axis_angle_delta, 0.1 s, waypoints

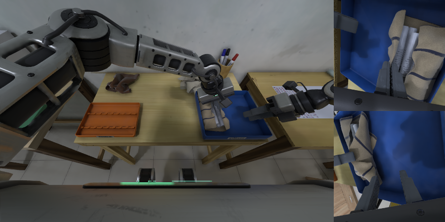R 338 -327 70, 15 58 -80, -1 -81 -58, 38. L 390 -223 69, 0 -52 -85, 0 85 -52, 2. Base. Head 0 56. Camera 111 0 444, 56 0 -83, 0 -100 0

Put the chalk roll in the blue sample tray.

right position: -1.0 0.9 0.0; rotation: -0.70 -0.58 -0.40 2.5
left position: 0.1 0.6 0.2; rotation: -1.00 0.01 0.02 1.0; gripper: 0.0
base: 0.0 0.0 0.0
head: -0.1 -0.1
